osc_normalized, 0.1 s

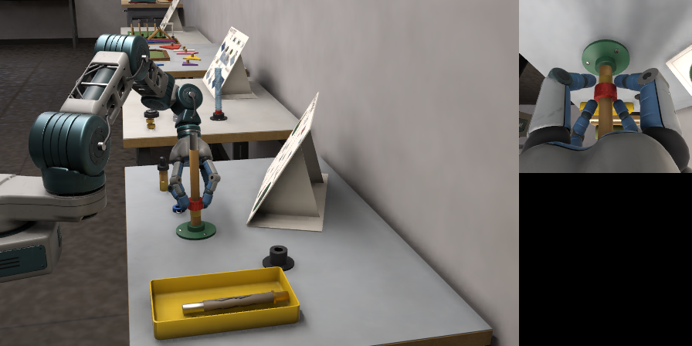R 501 112 81, -10 -53 -84, 59 -72 38, 50, tips 0 -35 156, 33 0 156, 0 34 156, -35 0 157. Base. Camera 107 -1155 642, 38 86 -35, 91 -40 1

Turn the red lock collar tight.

[-0.006, -0.002, 0.000, 0.000, 0.000, 0.213, 0.31, 0.000, 0.000, 0.000, 0.000, 0.000, 0.000, 0.000, 0.000, 0.000, 0.000, 0.000, 0.000, 0.000, 0.000, 0.000]
